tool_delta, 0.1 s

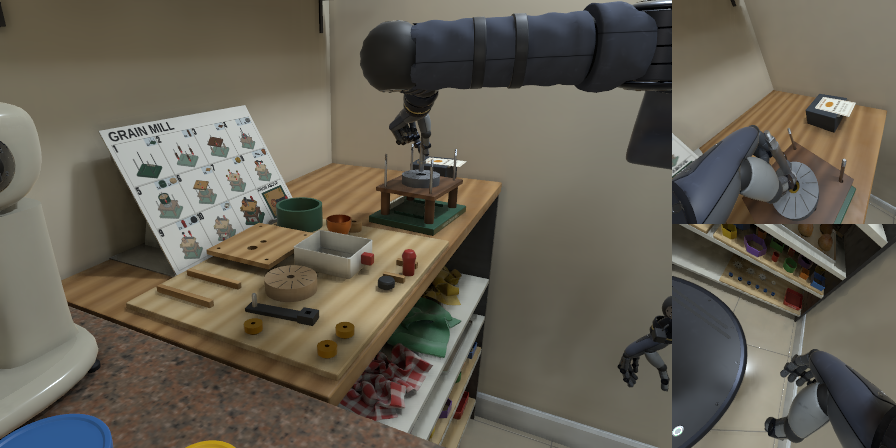R 780 820 1003, 24 93 -28, -61 37 70, 60, tips 15 9 125, 21 84 126, 4 85 125, -12 85 122, -28 87 109. L 201 238 1129, 32 93 20, 45 4 -89, 0, tips 16 -35 124, 17 -57 125, 6 -45 63, -10 -43 56, -22 -42 51. Camera 1308, 0 35 94, 100 1 0

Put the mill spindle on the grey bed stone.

R500500500500500500499t500500500i500499500m500499500r500500500l500500500 L496501506498500499499t502487496i502514495m500500500r500501500l501500500
